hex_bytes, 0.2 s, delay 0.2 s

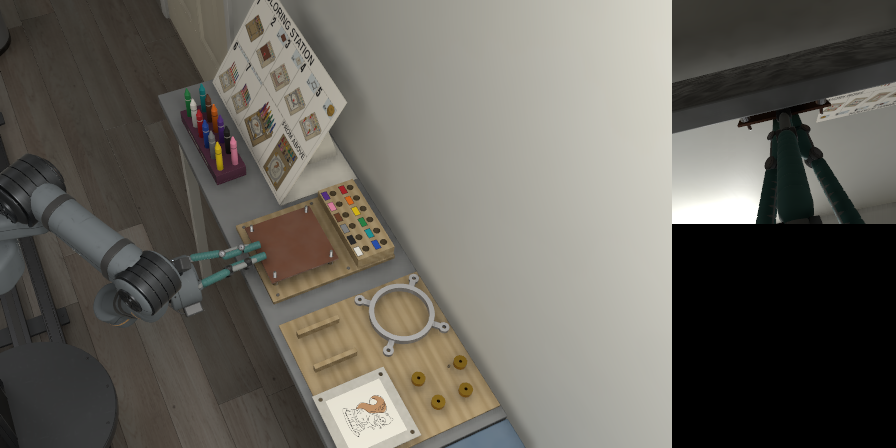R -108 1409 949, 90 0 43, -37 50 78, 18. Base. Camera 2295, 3 81 59, 100 -4 0

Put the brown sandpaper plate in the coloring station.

8007FC799800800800E10800800800
